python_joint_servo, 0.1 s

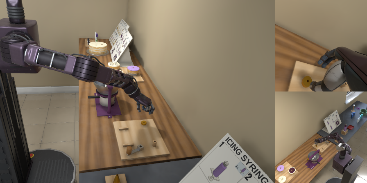R joints 88 30 -118 76 46 -51 97, 645 -174 96, 10 3 -99, 92 -37 8, 42, tips 13 12 104, 20 67 105, 6 67 105, -8 34 55, -18 33 50. Torso joints 681. Base. Camera 364 -1036 707, 22 85 -48, 97 -20 10
arm.servo_j([1.537, 0.527, -2.067, 1.332, 0.799, -0.890, 1.701])
arm.gripper.move(0.042)
arm.move_thumb(0.013, 0.012, 0.104)
arm.move_index(0.020, 0.067, 0.105)
arm.move_middle(0.006, 0.067, 0.105)
arm.move_ring(-0.008, 0.034, 0.055)
arm.move_little(-0.018, 0.033, 0.050)
torso.move(0.681)
base.move(0.000, 0.000, 0.000)

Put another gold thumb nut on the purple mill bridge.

arm.servo_j([1.477, 0.436, -2.081, 1.141, 0.946, -0.886, 1.594])
arm.gripper.move(0.043)
arm.move_thumb(0.012, 0.012, 0.104)
torso.move(0.687)
